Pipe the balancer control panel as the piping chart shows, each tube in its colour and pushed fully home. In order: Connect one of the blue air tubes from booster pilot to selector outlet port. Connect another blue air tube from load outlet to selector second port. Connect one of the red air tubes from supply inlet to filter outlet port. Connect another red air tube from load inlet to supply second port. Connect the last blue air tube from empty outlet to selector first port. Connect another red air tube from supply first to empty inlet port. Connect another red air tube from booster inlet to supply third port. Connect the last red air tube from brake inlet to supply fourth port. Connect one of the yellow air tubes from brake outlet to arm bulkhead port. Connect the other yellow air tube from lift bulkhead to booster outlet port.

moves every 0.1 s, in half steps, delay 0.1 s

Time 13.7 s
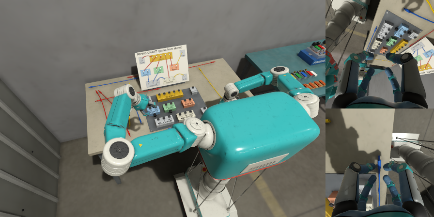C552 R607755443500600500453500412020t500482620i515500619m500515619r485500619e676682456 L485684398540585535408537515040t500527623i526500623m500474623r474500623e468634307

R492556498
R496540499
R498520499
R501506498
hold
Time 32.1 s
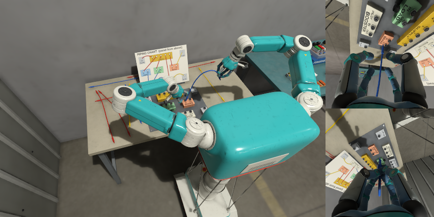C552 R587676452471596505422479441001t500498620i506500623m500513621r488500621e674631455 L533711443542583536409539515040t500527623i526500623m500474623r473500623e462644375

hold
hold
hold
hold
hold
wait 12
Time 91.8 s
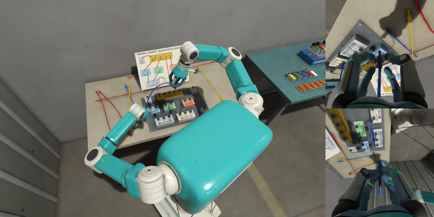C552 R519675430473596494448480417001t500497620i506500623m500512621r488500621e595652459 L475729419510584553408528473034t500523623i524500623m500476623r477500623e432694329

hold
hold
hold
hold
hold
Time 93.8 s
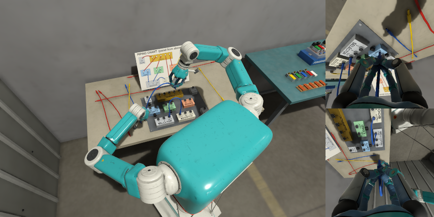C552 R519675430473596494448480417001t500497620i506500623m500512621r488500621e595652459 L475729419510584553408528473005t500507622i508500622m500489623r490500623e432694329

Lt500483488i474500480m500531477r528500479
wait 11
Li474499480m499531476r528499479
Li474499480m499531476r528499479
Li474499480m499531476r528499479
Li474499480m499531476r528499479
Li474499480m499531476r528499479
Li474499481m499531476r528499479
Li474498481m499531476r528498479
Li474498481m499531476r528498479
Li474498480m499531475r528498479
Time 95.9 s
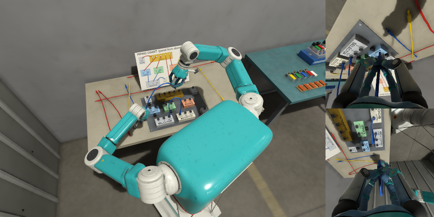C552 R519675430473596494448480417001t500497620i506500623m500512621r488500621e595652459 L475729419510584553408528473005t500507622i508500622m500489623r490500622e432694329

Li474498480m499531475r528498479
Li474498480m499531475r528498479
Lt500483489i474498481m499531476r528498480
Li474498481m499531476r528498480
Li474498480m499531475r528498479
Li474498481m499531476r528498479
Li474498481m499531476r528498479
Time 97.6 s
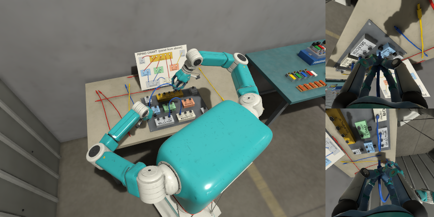C552 R524696442456590496440468426001t500497620i506500623m500512621r488500621e616667458 L487729418519588543405527485005t500508622i508500622m500489623r490500623e436692336

R529604563499520527500 L553512529487524500500i474497481m498531476r528497479
R528606562501522528500 L551514535487522500500i474497481m498531476r528497479
R520608559502522530500t500517487i469500473m500474481r526500481 L549518535487522500500i474497481m498531476r528497479
R507610556503522528500t500520484i467500469m500471477r529500477 L549520535487520500500i474497481m498532476r528497479
R481610544505522526500t500517487i469500473m500474481r526500481 L545524533489518501500t499483489i475497481m498532475r528497479
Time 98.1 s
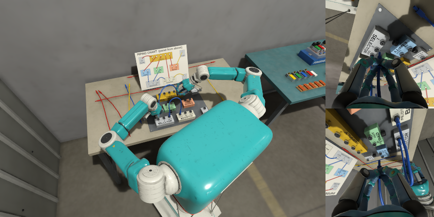C552 R530722458437577506438454437001t500498620i506500623m500512621r488500621e636684449 L499733426526592528404527501005t500508622i508500622m500489623r490500623e449689351

R455604528504522524500t500519484i467500469m500471477r529500477 L539530531492516501500t499483489i475497481m498532475r528497479
R456582514504516518500t500521482i464500464m500469473r532500473 L525528520494510501500t500482487i474500480m500530478
R474552505 L512518507
R490524500t500520483i465500466m500470475r530500475 L503508500
Rt500515489i471500476m500476483r524500483 L501502498
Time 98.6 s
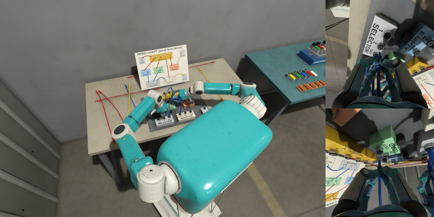C552 R522744464427566517438446444000t500498620i506500623m500512621r488500621e631701443 L507740432528594520404526508005t500507622i508500622m500489623r490500623e457690357

Ri472500477m500477484r523500484
R500496497
Rt500514489
R500498497500500497500 L498500496503502500500
R500502497498500493500 L497504495505502497500
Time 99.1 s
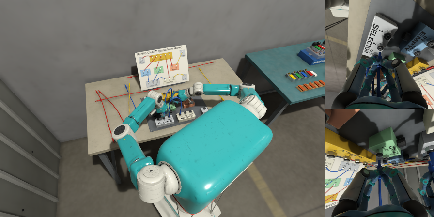C552 R522745464427567517437446444001t500498620i506500623m500512621r488500621e631701443 L507741432528594520404526508005t500507622i508500622m500489623r490500623e457690357

R500502497499500492500 L495506493507500495500
R500504497499500494500 L497508495
R501506496 L498508499
R501508498 L501510498
R501510498 L501510498
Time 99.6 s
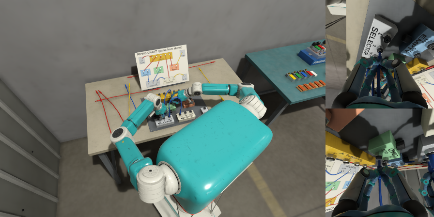C552 R522747463431570516435448444001t500498620i506500623m500512621r488500621e629701443 L506743431530592524405528510005t500507622i508500622m500489623r490500623e456693354

R501510498 L501508498
R501510498 L501508498
R501514498t500517487i469500473m500474480r526500480 L501510498
R501514498t500519485i467500469m500471477r529500477 L500514497t500480485i471500476m500533473r531500475
R501516498t500521482i464500464m500468473r532500473 L500516497t500477483i468500472m500536469r534500471
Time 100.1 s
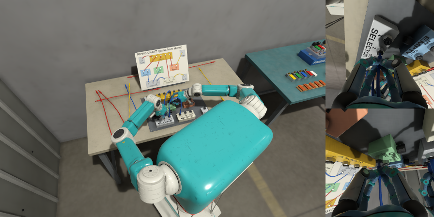C552 R522749463430570516435448444001t500498620i506500623m500512621r488500621e629702443 L506746431530592524405528510005t500507622i508500622m500489623r490500622e456694354

R501514498 L500514497t500475480i466500467m500538464r536500466
R501520498 L498518499i466500468m500538465r536500467
R500522500 L500522500
R501526498 L500524500t500476481
R500530497 L500526500
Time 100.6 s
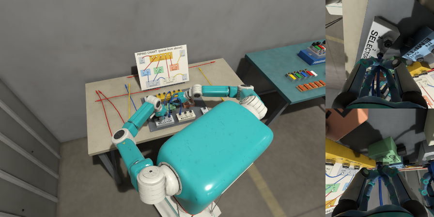C552 R522751463429569517436448444001t500498620i506500623m500512621r488500621e629703442 L506748431530592524405528510004t500506621i507500621m500489623r490500622e457695354

R498530499 L500526500
R499500502498500499500 L499500502500500500500
hold
L502500501
L503500500500500500500
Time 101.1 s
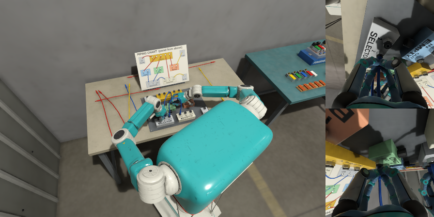C552 R522751464430569516436448444000t500498620i506500623m500512621r488500621e630703442 L505748431530592524405529510004t500506621i508500621m500489623r490500622e456695354

hold
L502500501
R500498500 L500498500
hold
hold
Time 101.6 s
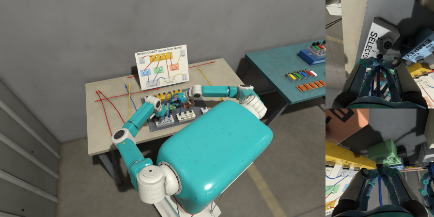C552 R522751464430569516436448444000t500498620i506500623m500512621r488500621e630703442 L505748431530592524405529510004t500506621i508500621m500489623r490500622e456695354

hold
hold
hold
Ri465500465
Rt500520482i466500465
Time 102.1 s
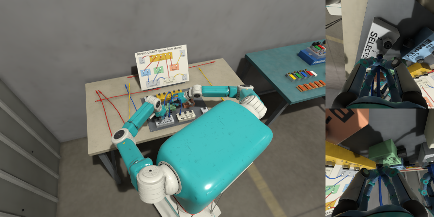C552 R522751464430569516436448444000t500498620i506500623m500512621r488500621e630703442 L505748431530592524405529510004t500506621i508500621m500489623r490500622e456695354

Lt500477482i467500470m500537467r535500469
Rt500515486i472500472m500472478r528500478 Lt500488493i482500488m500521487r519500488
Rt500498496i492500490m500488492r512500492 Lt500501500i499500500m500501500r501500500
Rt500480502i516500501m500508501r492500501 Lt500502500i502500500m500499500r499500500
R501498498t500475503i524500503m500515502r486500502 Lt500502500i503500500m500498500r498500500
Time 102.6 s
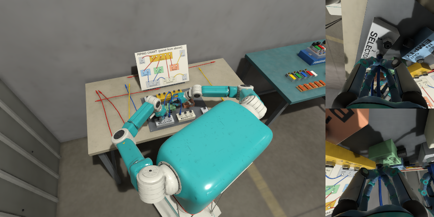C552 R522751464430569516436448444006t500493618i508500620m500513621r487500621e630703442 L505748431530592524405529510008t500509622i509500622m500487624r488500623e456695354

Rt500478504m500517503r484500503 Lt500503499i503500499m500497499r497500499
Rt500489502r488500502 L501498498t500509500i509500500m500492499r491500499
Rt500497501i505500501m500504501r495500501 Lt500516501i515500501m500485499r486500500
Ri501500500r499500500 Lm500488500
Ri499500500r501500500 Li509500501m500493500
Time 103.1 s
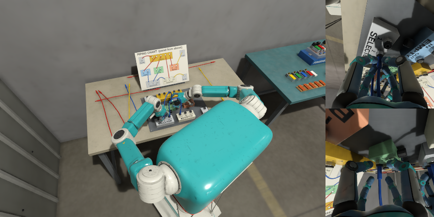C552 R522751464430569516436448444043t500472622i529500624m500528623r472500623e630703442 L505748431530592524405529510030t500521622i520500622m500477623r479500623e456695354

Rm500499500 Lt500503501
Rt500501501 Lt500502501
Rr501500500 Li501500500
Ri499500499
hold
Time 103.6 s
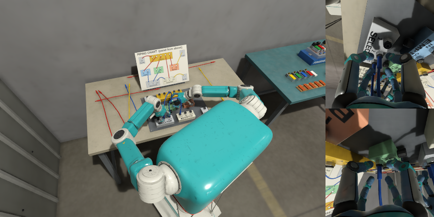C552 R522751464430569516436448444041t500473623i528500624m500527623r473500623e630703442 L505748431530592524405529510040t500527623i526500623m500473623r473500623e456695354

Ri499500499
hold
R512484497500504497500 L495490491
R531464493498510496500 L482480481
R530438498498526493500 L473460473500498500500
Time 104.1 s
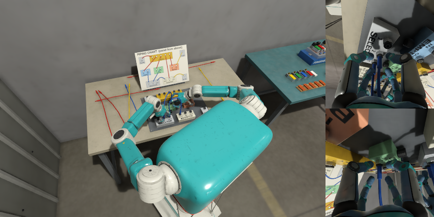C552 R524749463431570518434449445040t500473623i527500623m500527623r473500623e632701442 L504747430530592524405529510040t500527623i526500623m500473623r473500623e454695352

R513416510497546490500 L474438472501494498500
R498402519496560489500 L476422476501492498500
R495400516493564489500 L478416480502492497500
R499402507493564489500 L481414482502492497500
R504402498493562489500 L484414482502492497500
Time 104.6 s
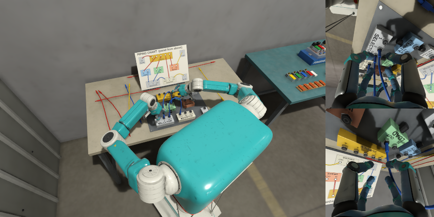C552 R527727467452577542413454484040t500473623i527500623m500527623r473500623e621700447 L497729424530591527405530505040t500527623i526500623m500473623r473500623e443688347

R510402487492562491500 L482416481502490497500
R516404482489562491500e416442536 L480416477502490497500
R523406477488562493500e431404543 L477420472503492500500
R528406477489562494500e457352548 L475424467503492500500
R538418481490562497500e488332539 L472430461502490497500
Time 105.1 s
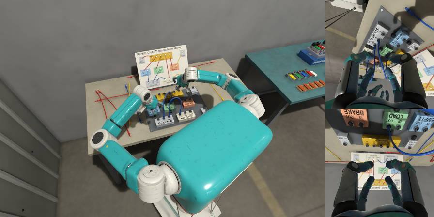C552 R531702464486583553417461539040t500473623i527500623m500527623r473500623e602679457 L491707418529590533405531498040t500527623i526500623m500473623r473500623e435679343

R547438491488564499500e507354521 L469434455502490497500
R554464502486564499500e518394506 L467436451502492497500e482486478
R558492517487562500500e531428499 L467436449504492498500e466474456
R564516532488562503500e546450496 L463440446504492498500
R567532537488564506500e549458493 L462440445504492498500
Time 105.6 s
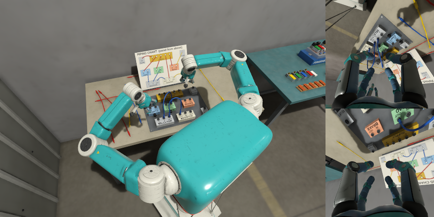C552 R545692465515589544452468582040t500473623i527500623m500527623r473500623e608652459 L482690405528588538406534491040t500527623i526500623m500473623r473500623e426672332

R569540541488564506500e550466491 L465442444502492497500
R570542544489562507500e550482491 L463440446502490497500
R571544545491562508500e550500491 L463442446501490498500
R571546545493562509500 L463442446503492500500
R571544545494562511500 L465440444504492498500
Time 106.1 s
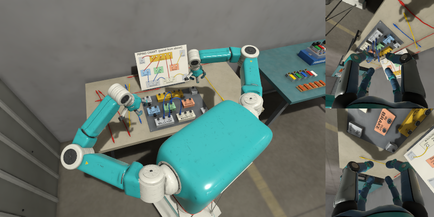C552 R564704476529593521509475597040t500473623i527500623m500527623r473500623e622649456 L472675391526587543408536484040t500527623i526500623m500473623r473500623e419665318

R572544544497562510500 L462440445504490498500
R562538538498554509500 L467448451501492498500
R546528529497540508500 L477460464501494498500
R529514518499524504500 L486474479
R512504507500510503500
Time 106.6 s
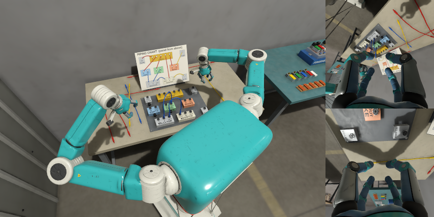C552 R580715485527596504554481582040t500473623i527500623m500527623r473500623e631652454 L464663379524585547410537478040t500527623i526500623m500473623r473500623e417659306

hold
L501498498
hold
hold
hold
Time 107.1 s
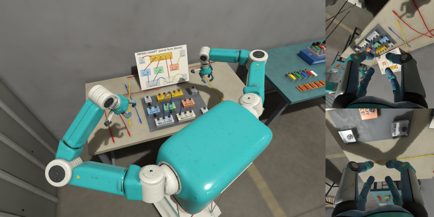C552 R580715486527596503556482581040t500473623i527500623m500527623r473500623e631652454 L463662379524585547410537478040t500527623i526500623m500473623r473500623e417659306

R500496497
hold
hold
hold
B501500502
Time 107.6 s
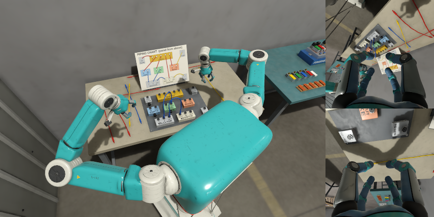C552 R580715486527596504556482581040t500473623i527500623m500527623r473500623e631652454 L463662379524585547410537478040t500527623i526500623m500473623r473500623e417659306

B503500508
R501498498 B505500517
B508500528
R500498497 B511501538
L500498497 B513502546
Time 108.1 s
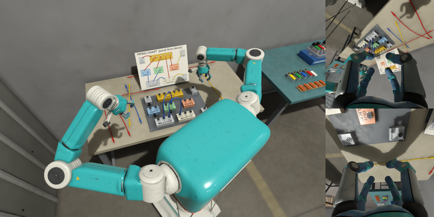C552 R572715489526596505552482583040t500473623i527500623m500527623r473500623e621652462 L460662377522585548411537474040t500527623i526500623m500473623r473500623e417659300

R496498502 B516504552
L499498499 B519505559
B521507562
B523509562
R499498498 B525511560
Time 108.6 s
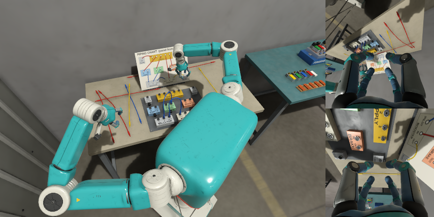C552 R529715497525596511531482593040t500473623i527500623m500527623r473500623e581652483 L446662361510585551419537454040t500527623i526500623m500473623r473500623e423659276

B526513556
B526515558
B528517559
B529519560
R497498499 B528521562
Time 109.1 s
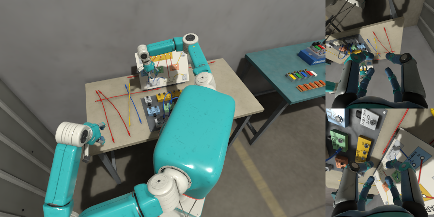C552 R473715494520596517503482598040t500473623i527500623m500527623r473500623e526652496 L433662341495585552436537433040t500527623i526500623m500473623r473500623e435659252

L499498498 B528523563
B527526558
B526528555
B525530552
B523532548
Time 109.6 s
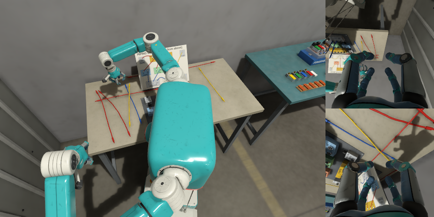C552 R418715476515596523474482595040t500473623i527500623m500527623r473500623e469652493 L425662317480585548458537417040t500527623i526500623m500473623r473500623e452659233

B521534543
B518536535
B516538529
R504498501 B513540522
B509542514
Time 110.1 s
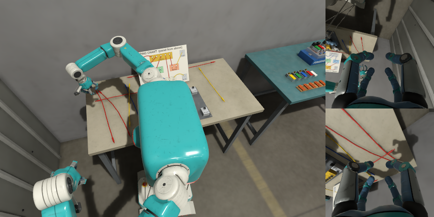C552 R381715452509596525454482587040t500473623i527500623m500527623r473500623e430652482 L422662299470585543477537410040t500527623i526500623m500473623r473500623e466659223

B506543505
B503544497
R505496503 L503496503 B500545489
hold
hold
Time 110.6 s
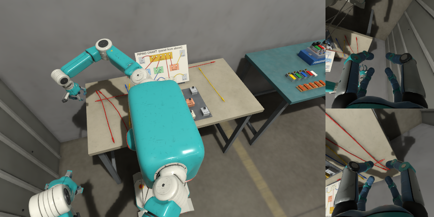C552 R372715446508596526450482585040t500473623i527500623m500527623r473500623e424652480 L420662294468585542482537409040t500527623i526500623m500473623r473500623e465659222

hold
hold
R499496496
hold
hold
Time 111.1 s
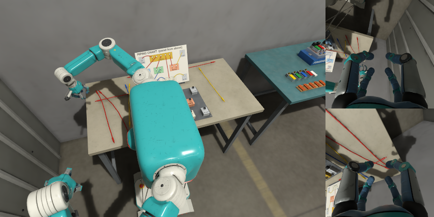C552 R373715446508596526451482585040t500473623i527500623m500527623r473500623e424652479 L420662295468585542481537409040t500527623i526500623m500473623r473500623e467659222

hold
R502498500
hold
R509498516500504500500 B500500500
R523498542500512500500
